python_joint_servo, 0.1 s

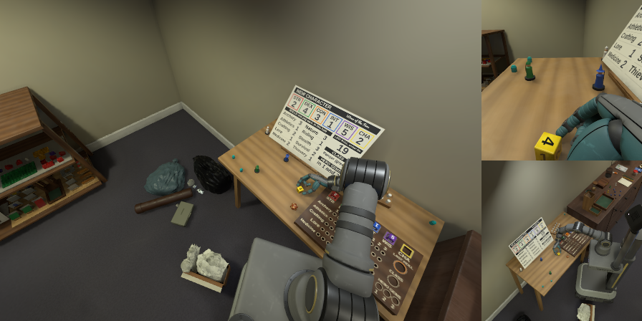R joints 1 64 -21 88 -101 -78 89, 465 44 766, -45 54 -71, 77 64 0, 20, tips 13 17 104, 13 62 105, 5 37 62. Torso joints 519. Base. Camera 11 182 1483, 58 19 -80, 31 -95 0
arm.servo_j([0.025, 1.111, -0.366, 1.529, -1.763, -1.366, 1.548])
arm.gripper.move(0.020)
arm.move_thumb(0.013, 0.017, 0.104)
arm.move_index(0.013, 0.062, 0.105)
arm.move_middle(0.005, 0.037, 0.062)
torso.move(0.519)
base.move(0.000, 0.000, 0.000)

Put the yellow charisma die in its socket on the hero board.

arm.gripper.move(0.013)
arm.move_thumb(0.013, 0.022, 0.104)
arm.move_index(0.013, 0.057, 0.105)
